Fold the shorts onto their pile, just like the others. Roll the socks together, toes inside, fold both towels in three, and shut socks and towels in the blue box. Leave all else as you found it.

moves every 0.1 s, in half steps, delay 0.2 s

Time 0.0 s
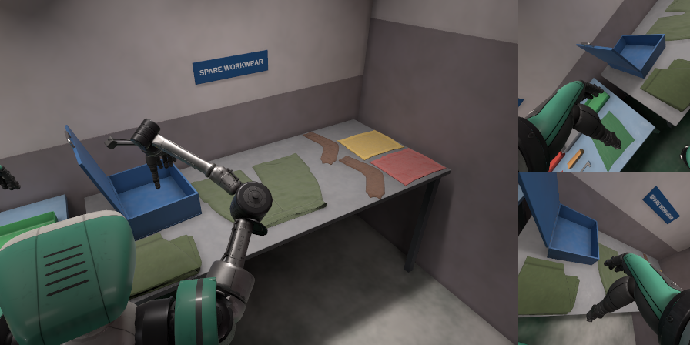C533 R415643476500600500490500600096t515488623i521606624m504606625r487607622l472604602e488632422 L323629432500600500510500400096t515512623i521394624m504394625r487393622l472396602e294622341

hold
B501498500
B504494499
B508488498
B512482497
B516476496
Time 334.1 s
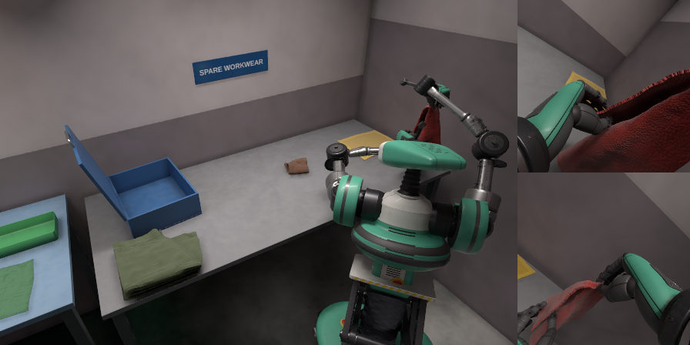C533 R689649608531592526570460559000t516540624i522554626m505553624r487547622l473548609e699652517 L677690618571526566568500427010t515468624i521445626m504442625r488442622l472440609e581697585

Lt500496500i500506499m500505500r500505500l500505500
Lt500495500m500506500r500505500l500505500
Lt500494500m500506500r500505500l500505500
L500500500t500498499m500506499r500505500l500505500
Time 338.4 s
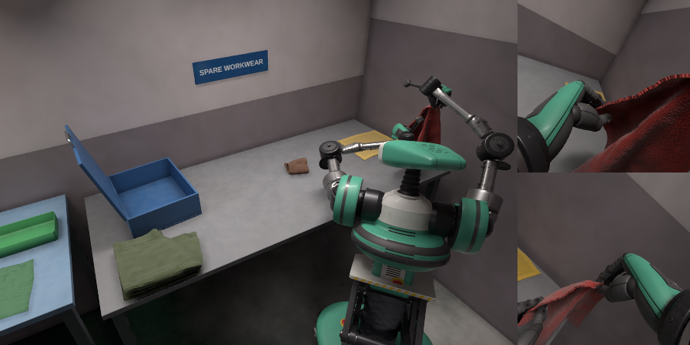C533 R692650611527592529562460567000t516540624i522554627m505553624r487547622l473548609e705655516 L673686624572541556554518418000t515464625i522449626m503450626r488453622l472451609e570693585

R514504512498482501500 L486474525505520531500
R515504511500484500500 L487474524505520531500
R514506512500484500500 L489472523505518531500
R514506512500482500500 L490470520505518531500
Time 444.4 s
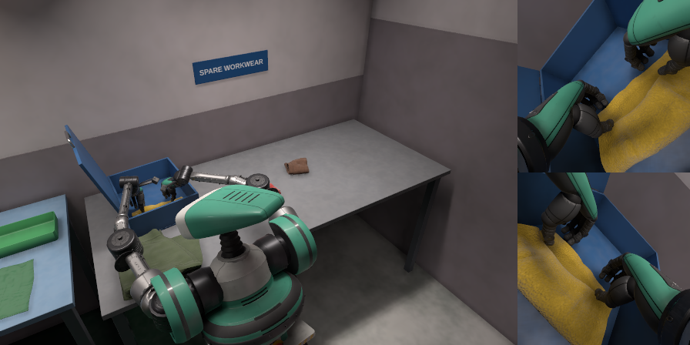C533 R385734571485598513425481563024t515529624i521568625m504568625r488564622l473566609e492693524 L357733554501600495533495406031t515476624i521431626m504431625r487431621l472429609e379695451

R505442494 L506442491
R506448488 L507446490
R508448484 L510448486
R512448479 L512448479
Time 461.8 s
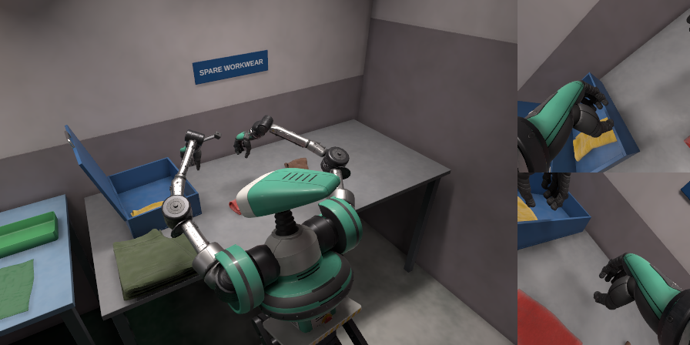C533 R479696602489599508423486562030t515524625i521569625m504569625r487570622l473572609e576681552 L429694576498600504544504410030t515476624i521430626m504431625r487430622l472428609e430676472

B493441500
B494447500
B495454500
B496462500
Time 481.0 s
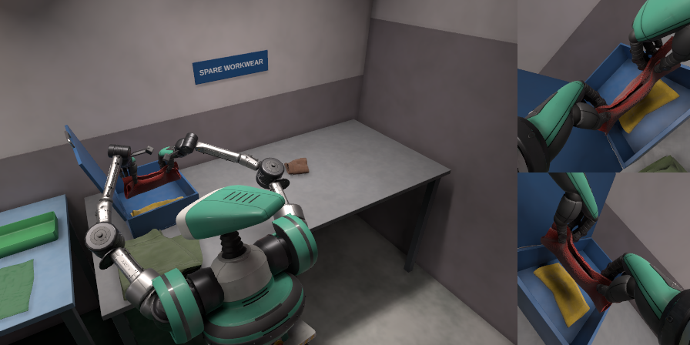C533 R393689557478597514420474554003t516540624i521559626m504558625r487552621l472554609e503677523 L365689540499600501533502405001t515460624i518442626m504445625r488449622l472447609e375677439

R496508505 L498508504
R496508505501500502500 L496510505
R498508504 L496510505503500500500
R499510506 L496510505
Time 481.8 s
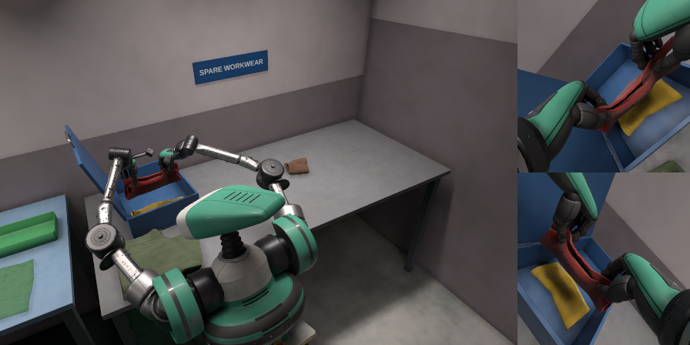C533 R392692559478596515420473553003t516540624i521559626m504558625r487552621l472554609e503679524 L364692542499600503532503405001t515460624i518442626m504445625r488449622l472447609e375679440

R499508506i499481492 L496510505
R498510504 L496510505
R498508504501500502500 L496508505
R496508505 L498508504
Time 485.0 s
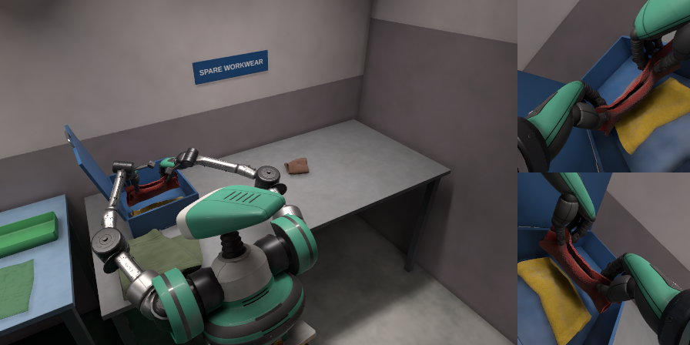C533 R387709569473595518421467552003t516541624i521559626m504558625r487552621l472554609e500687526 L358709552497600508533509406001t515460624i518442626m504445625r488449622l472447609e375687444

R497508507 L497510507501500502500
R496508505501500502500 L496510505
R498508504 L498508504
R498508504 L498508504
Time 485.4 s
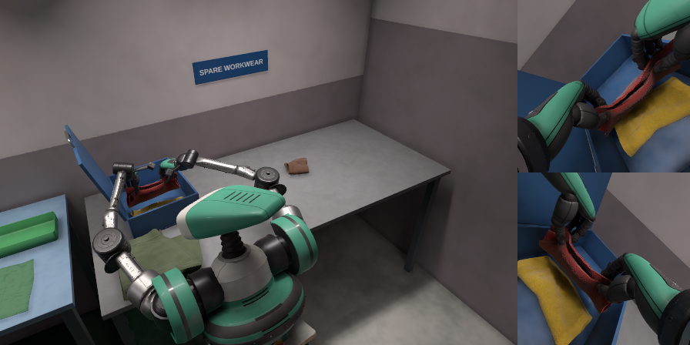C533 R386711571472594518421467552003t516541624i521559626m504558625r487552621l472554609e499689526 L358711553496600509533509406001t515460624i518442626m504445625r488449622l472447609e375688445

R497510507 L498508504503500500500
R496510505501500502500 L496508505
R496510505 L496508505
R498508504 L497510507
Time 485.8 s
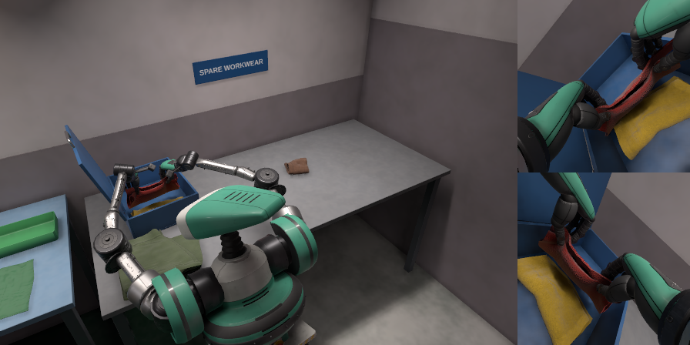C533 R385714572472594518421466552003t516541624i521559626m504558625r487552621l472554609e498690526 L357713554496599510533510406001t515460624i518442626m504444625r488449622l472447609e375690445

R499508506 L499510506
R497508507 L498510504
R496508505501500502500 L496508505
R495510503 L496508505503500500500
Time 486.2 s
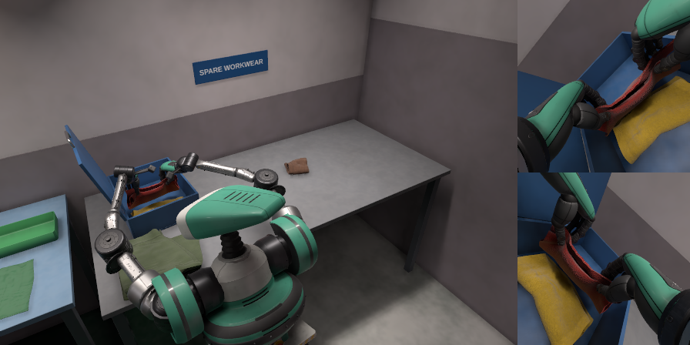C533 R385715573471594519422466552003t516541624i521559626m504558625r487552621l472554609e498691526 L357715555496599510533510406001t515460624i518442626m504444625r488449622l472447609e376691446

R498510504 L496508505
R497510507 L496508505
R497508507501500502500 L496508505
R497508507 L498508504
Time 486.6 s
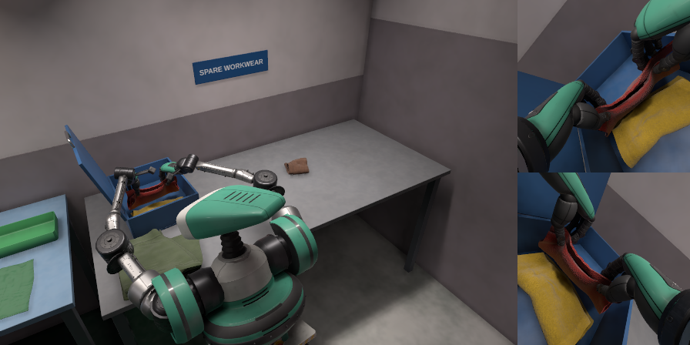C533 R384717574471594519422465552003t516541624i521559626m504558625r487552621l472554609e497692526 L356717556496599511533512406001t515460624i518442626m504444625r488449622l472447609e376692447

R498508504 L498508504501500502500
hold
L500502500
hold
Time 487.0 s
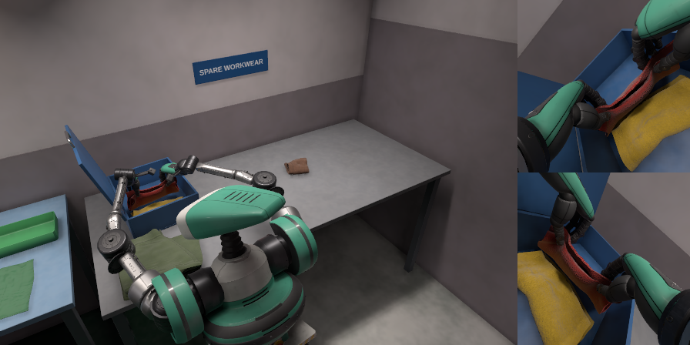C533 R383719575470593519422464551003t516541624i521559626m504558625r487552621l472554609e496693526 L355719557495599511533512406001t515460624i518442626m504444625r488449622l472447609e377692447

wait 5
L503498500
Le501492502
hold
L499498498
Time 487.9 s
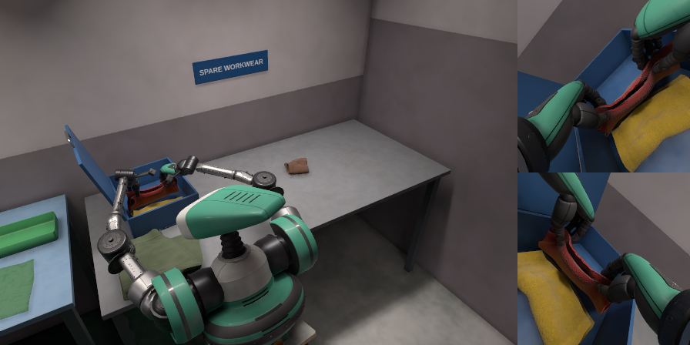C533 R383719575470593519422464551003t516541624i521559626m504558625r487552621l472554609e496693526 L355719558495599511533512406001t515460624i518442626m504444625r488449622l472447609e377692447

hold
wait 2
R502502499 L502502499
R505506497 L503504498
R505510494499502498500 L505508494499500498500
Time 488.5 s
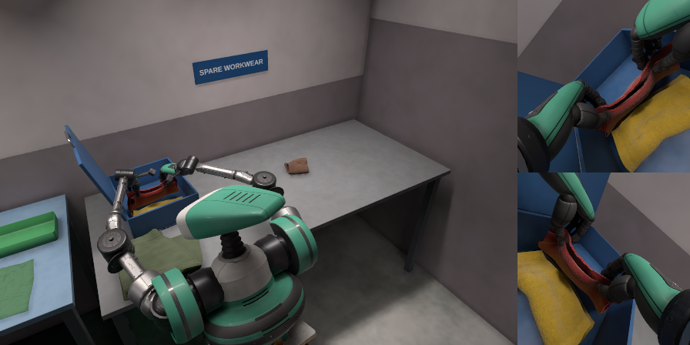C533 R383719575470593519422464551003t516541624i521559626m504558625r487552621l472554609e496693526 L355719557495599511533512406001t515460624i518442626m504444625r488449622l472447609e377692447

R507510493 L507510493
R507510490498500497500 L507512490496500498500
R508510487498500497500 L509512489494500499500
R510510486497500495500 L510510486493502497500
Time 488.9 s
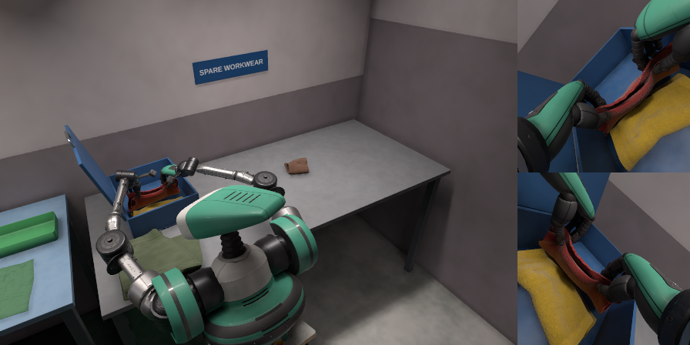C533 R385722574471594519422466552003t516541624i521559626m504558625r487552621l472554609e498693526 L356721556496599510533511406001t515460624i518442626m504444625r488449622l472447609e375693446

R511508485495500493500 L508508484493500497500
R510506483495500493500 L508506484493500497500
R508506484497500492500 L510506486492500499500
R507506485497500492500 L510508486493500497500
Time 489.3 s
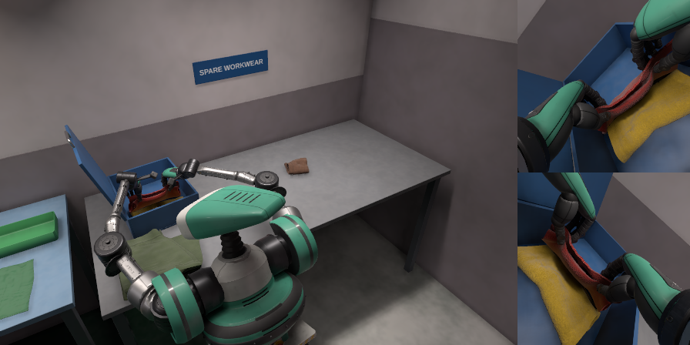C533 R386724571474595516421469553003t516541624i521559626m504558625r487552621l472554609e499693527 L358723554498600506533507406001t515460624i518442626m504445625r488449622l472447609e374693444

R508506487495500493500t503530485 L511508487493500497500
R506508488495500493500 L506508488493500497500
R506508488495500493500 L507506490492500499500
R506508488495500493500 L507508490492500499500
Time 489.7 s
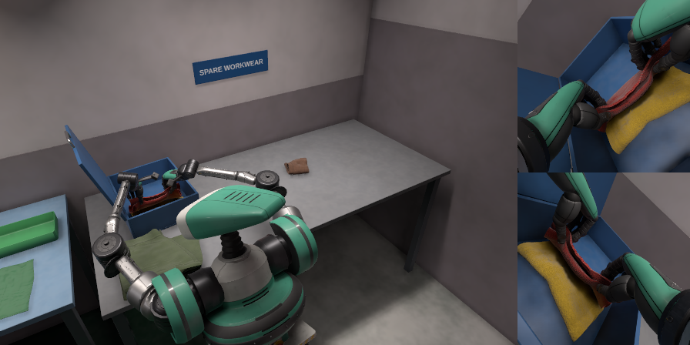C533 R388726568479597514420475554003t516540624i521558626m504558625r487552621l472554609e500693527 L360725550499600501533501405001t515460624i518442626m504445625r488449622l472447609e374693444

R507506490495500493500 L506508491493500497500
R506506491495500493500 L506508491493500497500
R505506489497500495500 L506506491493500497500
R505508489497500495500 L506506491493500497500
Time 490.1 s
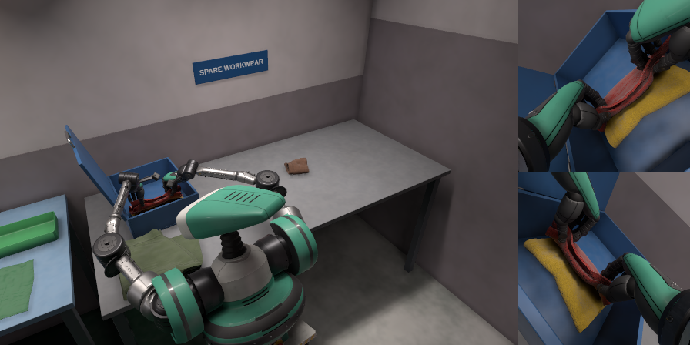C533 R389727566483598511419480555002t516540624i521558626m504557625r487552621l472554609e499693527 L361727549501600496533496406001t515460624i518442626m504445625r488449622l472447609e374693444

R506508491495500493500 L506508491493500497500
R506508491495500493500 L506508491493500497500
R506506491495500493500 L506508491493500497500
R506506491495500493500 L506506491493500497500
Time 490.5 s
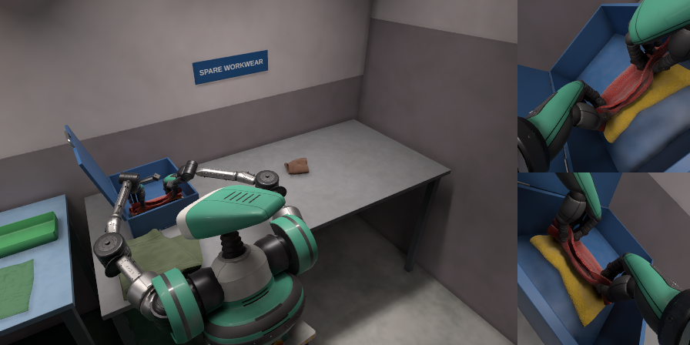C533 R391729564487599508418485555002t516540624i521558626m504557625r487552621l472554609e499693526 L362729547503600491532491406001t515460624i518442626m504445625r488449622l472447609e374694445

R506506491495498493500 L506506491492500499500
R504506492498498494500 L506506491492500499500
R504508492497500495500 L506508491493500497500
R504506492495500493500 L504508492493500497500
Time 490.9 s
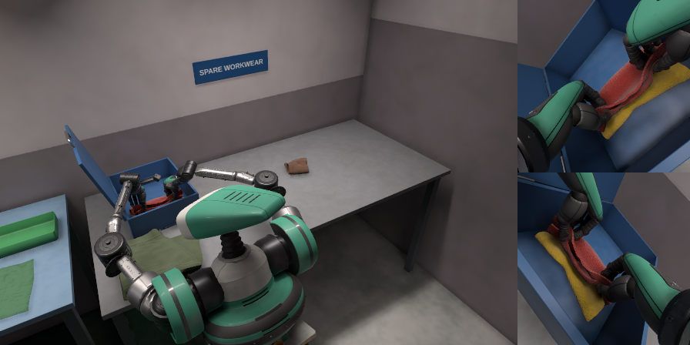C533 R392731562492600505417490555002t516540624i521558625m504557625r487552621l472554609e498693526 L364730545504599486532485406001t515460624i518443625m504445625r488449622l472447609e375694445

R506506491495500493500 L504508492493500497500
R504506492497500492500 L504506492493500497500
R504506492497500495500 L505506494493500497500t504469484
R504504495498500497500 L504504495
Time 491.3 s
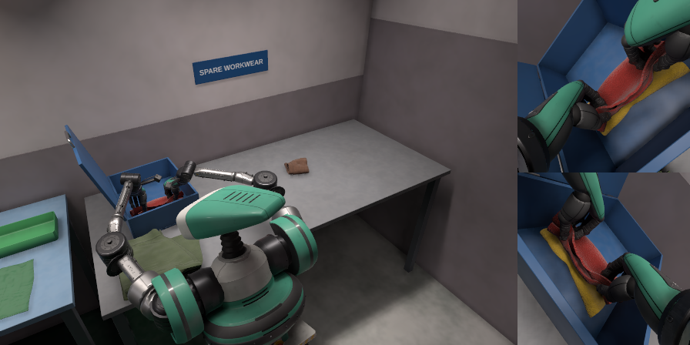C533 R393732561495600503417495555002t516540624i521558625m504557625r487552621l472554609e497693526 L364732543506598482532481407001t515460624i518443625m504445625r488449622l472447609e375694446

R503502498498500497500 L502502496496500498500
L500500497
hold
R502500499
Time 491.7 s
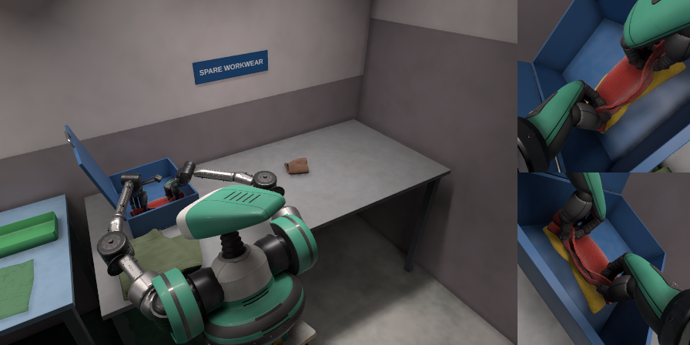C533 R393733560498600501417498555002t516540624i521558625m504557625r487552621l472554609e496693526 L365733542507597479531477408001t516460624i518443625m504445625r488449622l472447609e376694447

hold
hold
hold
R500500497 L500502497
R500502497 L502504496498500501500
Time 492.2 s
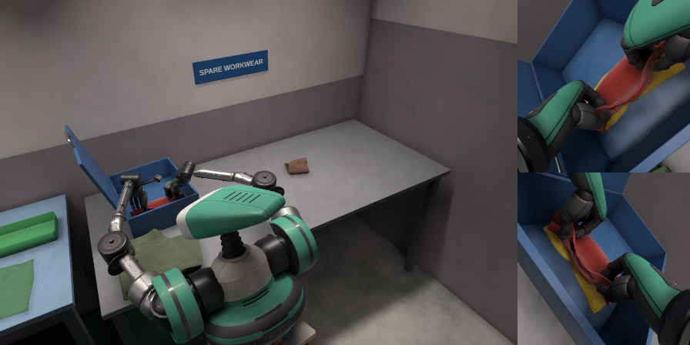C533 R393733560498600501417498555002t516540624i521558625m504557625r487552621l472554609e497693526 L365733542507597479531477408001t516460624i518443625m504445625r488449622l472447609e376694447

R500506497499500498500 L502506496
R503506498 L502506496
R503506498499500498500 L502506496499498498500
R503504498 L502506496
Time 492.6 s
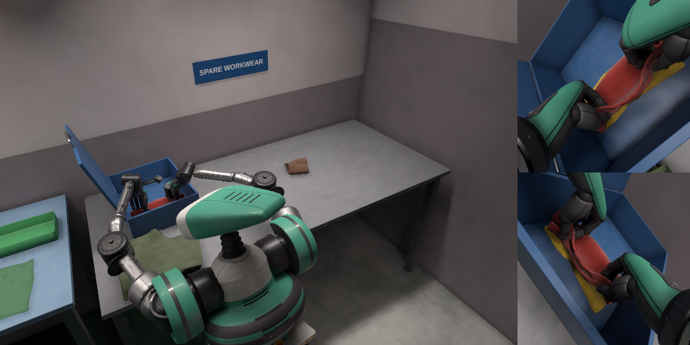C533 R394735559499600500417499555002t516540624i521558625m504557625r487552621l472554609e497693526 L365734542507597478532477408001t516460624i518443625m504445625r488449622l472447609e376695446

L502502499497500500500
hold
hold
L500500497
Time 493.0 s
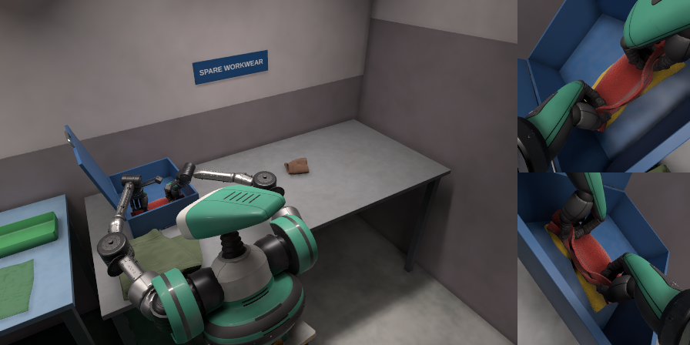C533 R394735559499600500417499555002t516540624i521558625m504557625r487552621l472554609e497693526 L366735542507597477532476408001t516460624i518443625m504445625r488449622l472447609e376695447

hold
hold
L500500500
hold
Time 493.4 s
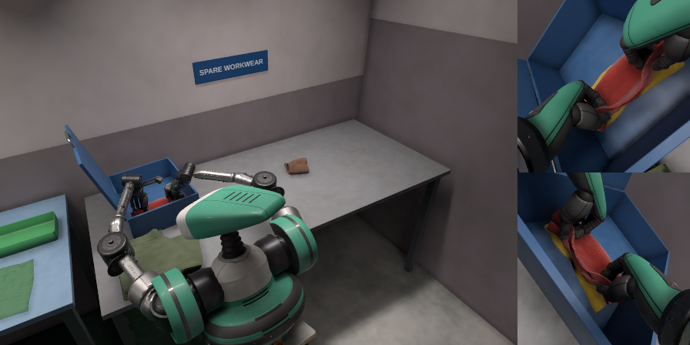C533 R394735559499600500417499555002t516540624i521558625m504557625r487552621l472554609e497693526 L366735541507597477532476408001t516460624i518443625m504445625r488449622l472447609e376695447

R502500499
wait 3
Rt503526487i499485494m501494497r500502501l500502500 Lt503473487i502515494m500506497r500498500l500498500
Rt501508495i500498498m500503499r500509501l498510501 Lt501492496i502502498m500495500r499489501l499492501
R502498499t499486500i500512500m500512500r500521501l499515501 L500498497t499514501i502487500m500485501r500484501l500484501
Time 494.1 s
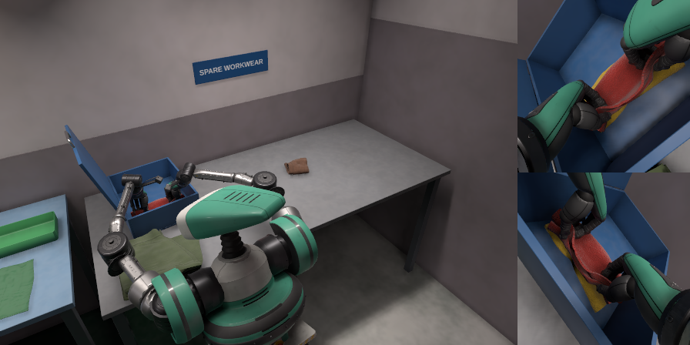C533 R394735559499600500417499555003t516540624i521558625m504557625r487552622l472554609e497693526 L366735541507597477532476408002t516460624i519443625m504445625r488449622l472447609e376695447

R502496499499500498500t499479500i500517500m500513500r501517500l499518500 Lt498522501i501484500m500487500r500482500l500480500
Rt499476501i500517500m500516501r501509499l501514499 Lt499524500i501483500m500484500l501487500
Rt500487501i500508500m500509501r500507499 L502498499t500512500i501487500m500486500r500491499l501492499
R500498497t500496500i500502500l501504499 Lt500503500i500491500m500488500r500494500l501495499
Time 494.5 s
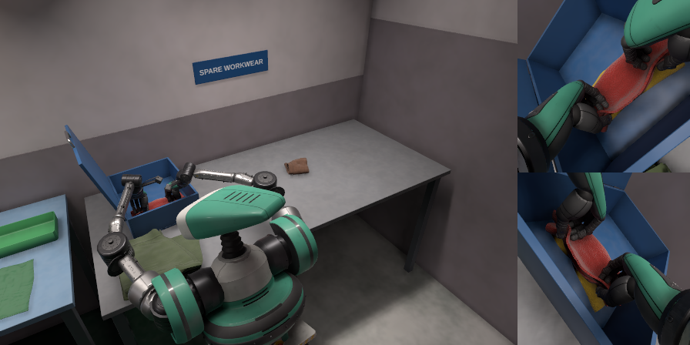C533 R394735559500600500417500555036t515522624i521574625m504571625r488571622l471574610e497693526 L366735541507597477532476408035t515479625i521428625m504430625r487430622l472427610e376695446

Rt500501500i500499500r500504500 L502498499t500499500
Ll500498500
R502498499 L502498499499500498500i501500500m500499500
Li500501500m500500501
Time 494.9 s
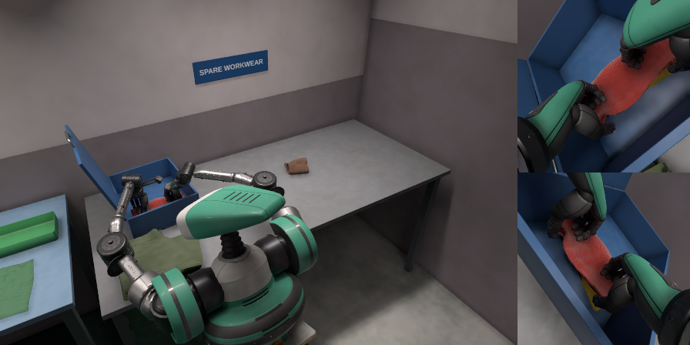C533 R394735558500600500417500555043t515518624i521576625m504576625r488576622l472578609e497693526 L366734541507597477532476408047t515482624i521420625m504419625r487424622l473422609e376695446

Li500502500m500501501
R500498500 Li500503500m500502501
Li500503500m500503500
Li500503500m500503500
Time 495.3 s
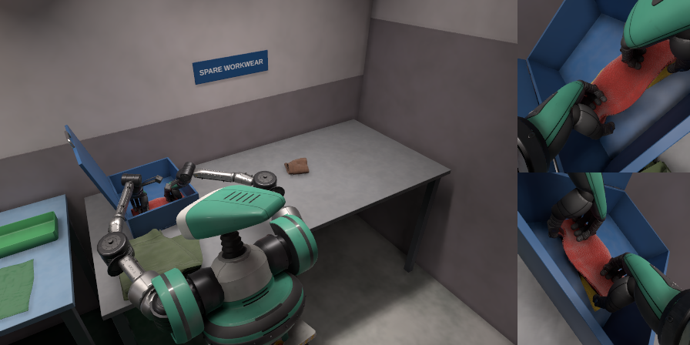C533 R394734558500600500417500555043t515518624i521576625m504576625r488576622l472578609e497693526 L366734541508597476532475408045t515482624i521422625m504422626r487424622l473422609e376695447

Lm500503500
Li500502500
Lm500502500
hold
R502494499 L500494497
R502484499 L500484497e500486497
R502472499 L499472498501500502500
R499462498501500502500 L500462500504500502500
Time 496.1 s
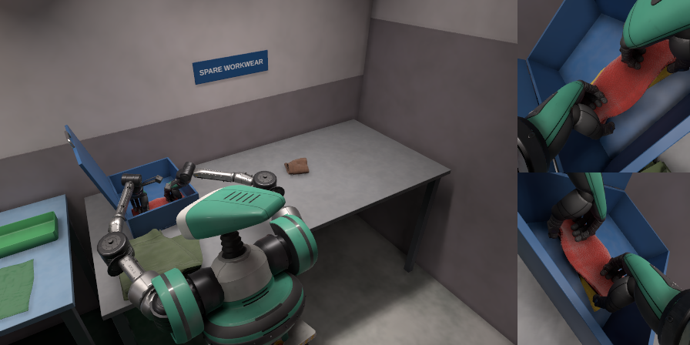C533 R394734558500600499417500555043t515518624i521576625m504576625r488576622l472578609e497692526 L366734541508597476532475408042t515482624i521425625m504425625r487424622l473422609e376694446

R500454497502500503500 L502454499504500502500
R503446500503500505500 L500446497506500501500m500499500
R507442503505500507500 L499440498507500503500
R509442506505500507500 L499442498507500503500
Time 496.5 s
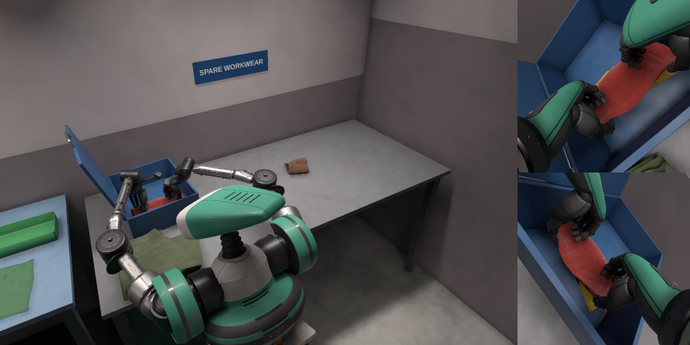C533 R394726558499600501417499555043t515518624i521576625m504576625r488576622l472578609e498689525 L366726541507597478532477408042t515482624i521425625m504425625r487424622l473422609e376690446

R512444506505500507500 L499442498507500503500
R513444508505500507500 L499444498507500503500
R516444508503500505500 L498442497510500503500
R516444508502500503500 L497444495510500503500
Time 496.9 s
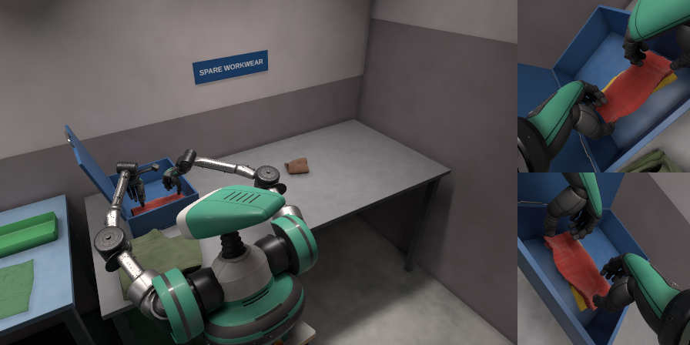C533 R396713560493600504417492555043t515518624i521576625m504576625r488576622l472578609e501685525 L365713541505599484532483407042t515482624i521425625m504424625r487424622l473422609e376686445

R516446508 L495446493512500503500e492474486
R515450507501500502500 L495450493512500503500
R515458507 L495458493512500503500
R513468508 L497468495510500503500
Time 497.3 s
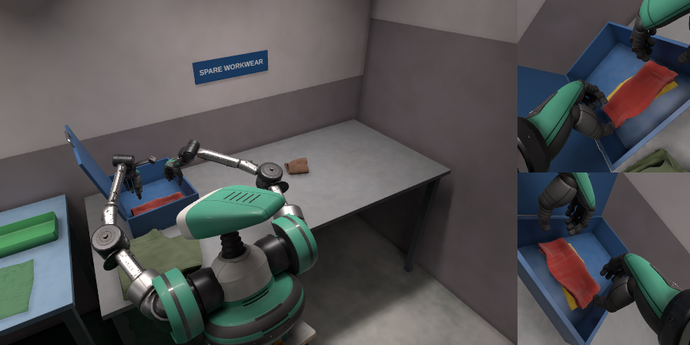C533 R399702562492599505417490555043t515518624i521576625m504576625r488576622l472578609e502681525 L365702540502600492533491406042t515482624i521425625m504424625r487424622l473422609e375681442

R507478507 L496478498507500503500
R504490502 L499488498
hold
hold
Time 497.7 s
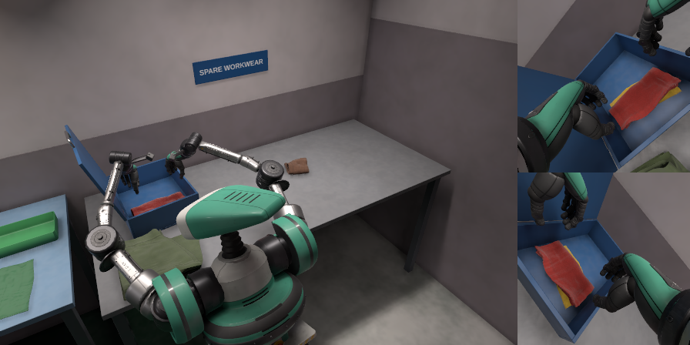C533 R401698563491599506417490555043t515518624i521576625m504576625r488576622l472578609e502680524 L364698540501600497533496406042t515482624i521425625m504424625r487424622l473422609e374680440

hold
R508498504 L502504506500498500500t500505500i500494500m500495500r500495500l500495500
R519498509 L502510513t500511500i500489500m500490500r500489500l500489500
R529498513500502500500 L504518519501496502500t500515500i500484500m500485500r500486500l500486498
R536500516501504502500 L505522524503494500500t500512500m500488500r500488499l500490498
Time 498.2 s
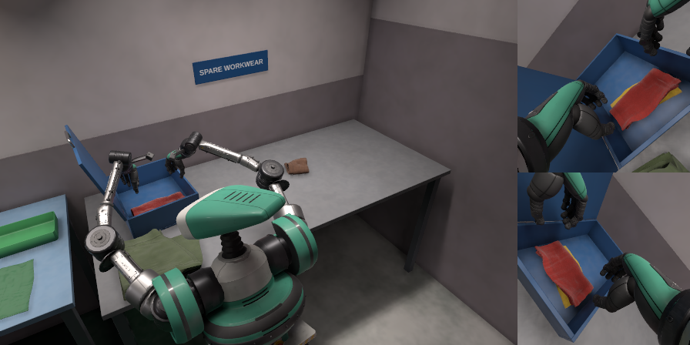C533 R402697563492599506417490555043t515518624i521576625m504576625r488576622l472578609e504680525 L364698540501600497533497406048t515484624i521422625m504421626r487421622l473419610e374681441

R543498519 L504528527503492500500
R547498521501502502500 L503532528503492500500
R548498522500504500500 L503534528504492502500
R548500522500504500500e544500503 L504534527504490502500
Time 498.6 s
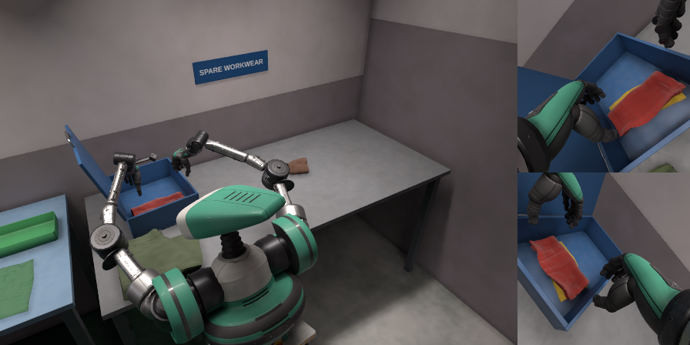C533 R409697567491599507418489557043t515518624i521576625m504576625r488576622l472578609e511681527 L365703545501600498537498407075t515498624i521408625m504408626r487407621l472407608e376683444

R547498521501504502500 L504536527503490500500
R548498522501504502500 L503536525500488500500
R548500522501504502500 L503536525500488500500
R548500522500504500500 L502536523501490502500
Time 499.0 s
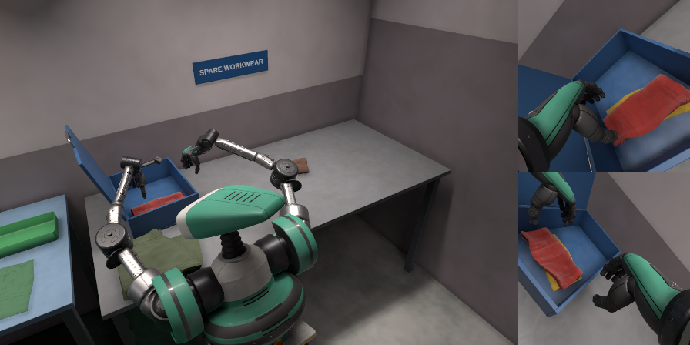C533 R420697572490599508420487559043t515518624i521576625m504576625r488576622l472578609e520681528 L365711552500600500544500410076t515499624i521408625m504408626r487407621l472406607e379685448

R546498519500504500500 L501536522501490502500
R539498516500504500500 L501530519500492500500
R532498514 L501526512500492500500
R525500511501502502500 L501520509500494500500
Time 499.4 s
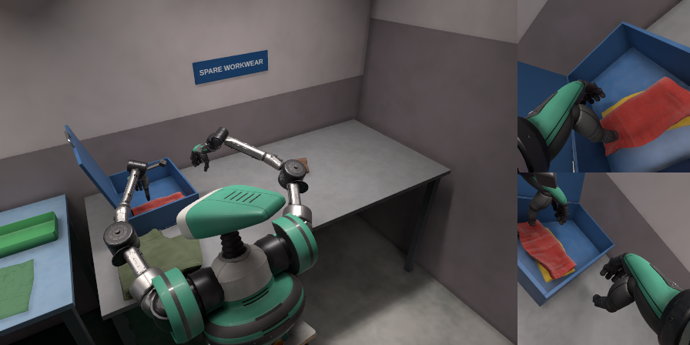C533 R428697576490599508422487561043t515518624i521576625m504576625r488576622l472578609e527683528 L365718556500600500550500414076t515499624i521408625m504408626r487407621l472406607e383688452

L501510504
hold
L500498500
R500498500
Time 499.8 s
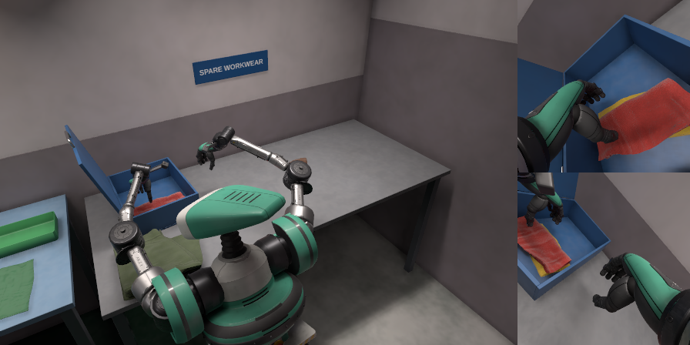C533 R432697578489599509423486562043t515518624i521576625m504576625r488576622l472578609e529683528 L366721557500600499553499415076t515499624i521408625m504408626r487407621l472406607e384689453

hold
Lt513511499
Lt512517497
Lt512519495
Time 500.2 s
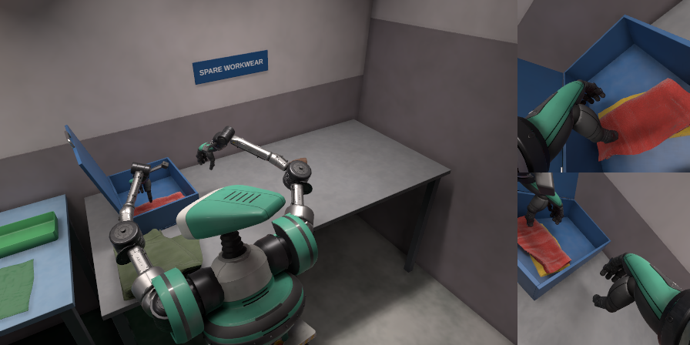C533 R432697578489599509423486562043t515518624i521576625m504576625r488576622l472578609e529683528 L365721558500600500553500415076t515499624i521408625m504408626r487407621l472406607e384689453

Lt511518493
Lt510515492
Lt511510493
Lt512507494
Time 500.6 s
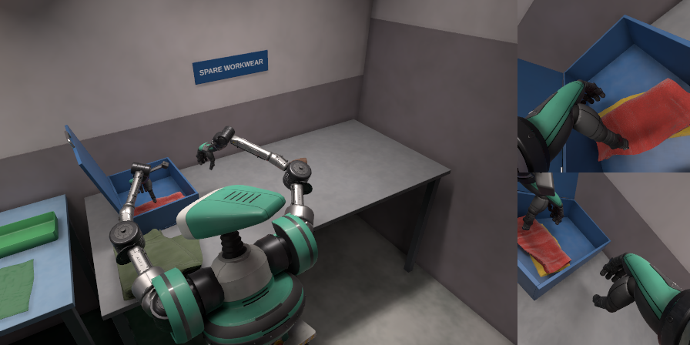C533 R432697578489599509423486562043t515518624i521576625m504576625r488576622l472578609e529683528 L366721558500600500553500415096t535523618i521408625m504408626r487407621l472406607e384689453

hold
Lt510501496
Lt513503493
Lt511503494
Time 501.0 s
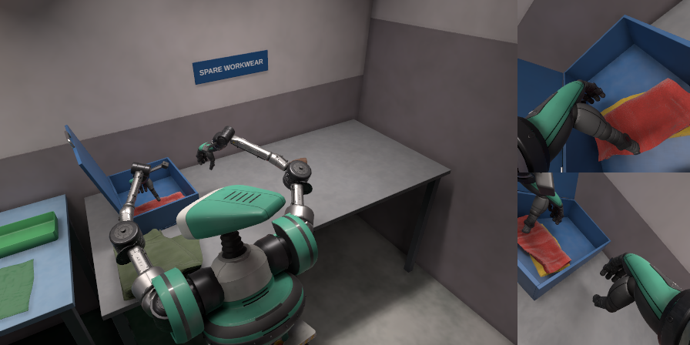C533 R432697578489599509423486562043t515518624i521576625m504576625r488576622l472578609e529683528 L365721557500600500553500415096t547525614i521408625m504408626r487407621l472406607e384689453

hold
Lt507500497
Lt511499495
L502502499t512498494
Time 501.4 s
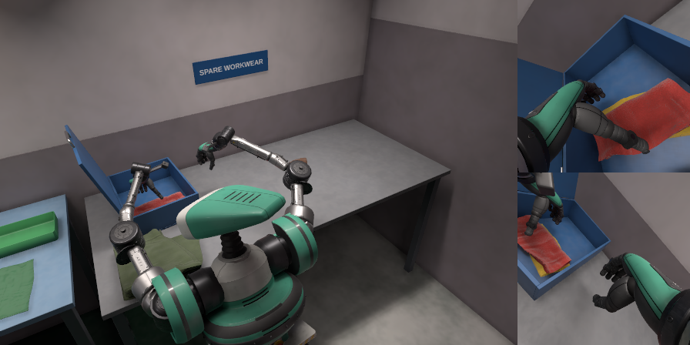C533 R432697578489599509423486562043t515518624i521576625m504576625r488576622l472578609e529683528 L365721557500600500553500415096t560528607i521408625m504408626r487407621l472406607e384689453

L502506499t513498493
L502512499t511499493
L503518500t509499494
L503520500t511499491
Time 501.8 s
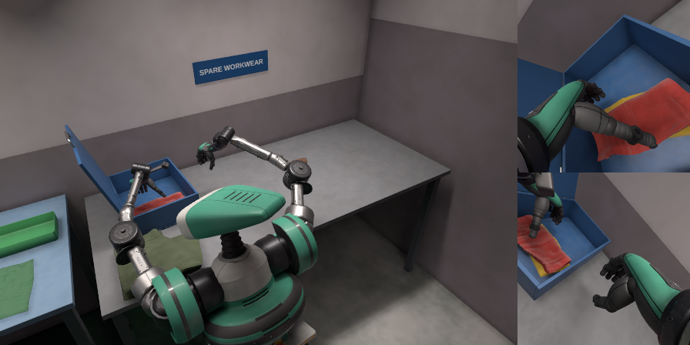C533 R432697578489599509423486562043t515518624i521576625m504576625r488576622l472578609e529683528 L366722557500600500553500415096t577525600i521408625m504408626r487407621l472406607e384690453

L504520499t511498490
L504518499t511498490e494502495
L504518499t509497492
L503516500t507498494
